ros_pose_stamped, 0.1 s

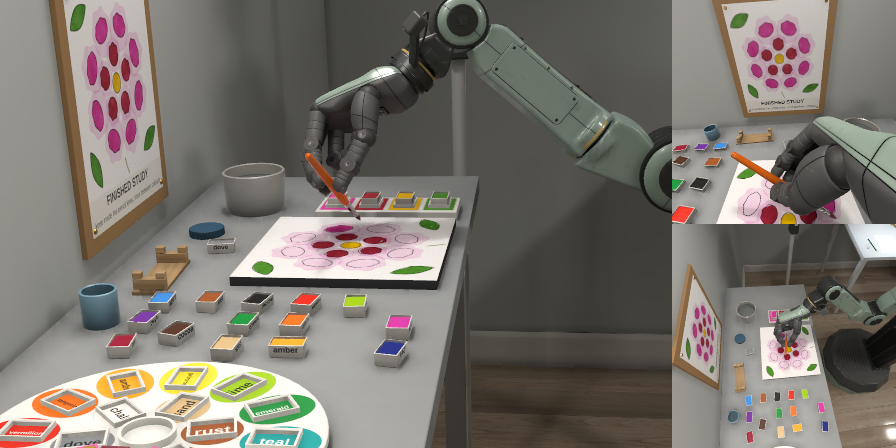R 683 165 102, 11 60 -80, 97 -24 -5, 6, tips 20 43 149, 31 66 150, 8 69 150, -14 52 68. Camera 356 1390 425, 25 -93 -29, -97 -24 -5
pose: {position: {x: 0.6833, y: 0.1655, z: 0.1016}, orientation: {x: -0.750, y: -0.579, z: -0.237, w: 0.215}}
gripper: {position: 0.0057}
thumb: {thumb_x: 0.0202, thumb_y: 0.0425, thumb_z: 0.1492}
index: {index_x: 0.0311, index_y: 0.0657, index_z: 0.1503}
middle: {middle_x: 0.0085, middle_y: 0.0688, middle_z: 0.1500}
ring: {ring_x: -0.0135, ring_y: 0.0516, ring_z: 0.0677}

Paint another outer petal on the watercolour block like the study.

pose: {position: {x: 0.6500, y: 0.1580, z: 0.1015}, orientation: {x: -0.750, y: -0.579, z: -0.235, w: 0.216}}
gripper: {position: 0.0000}
thumb: {thumb_x: 0.0244, thumb_y: 0.0606, thumb_z: 0.1432}
index: {index_x: 0.0282, index_y: 0.0534, index_z: 0.1454}
middle: {middle_x: 0.0076, middle_y: 0.0630, middle_z: 0.1474}
